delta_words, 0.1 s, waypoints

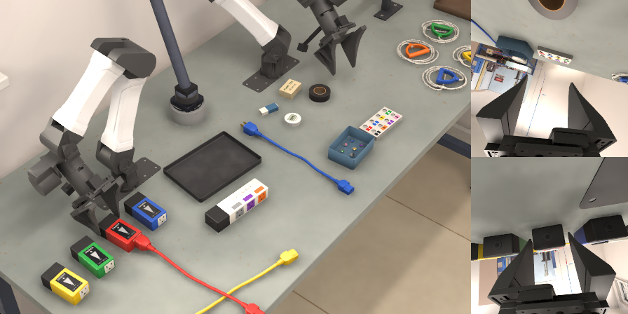R -328 1362 1225, 58 69 -42, 58 0 81, 64. L 275 1275 1712, 45 57 -69, 77 13 62, 75. Camera 1387, -1 68 73, 100 2 0

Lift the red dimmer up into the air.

R left 2 near 2 tipaway 0 L right 0
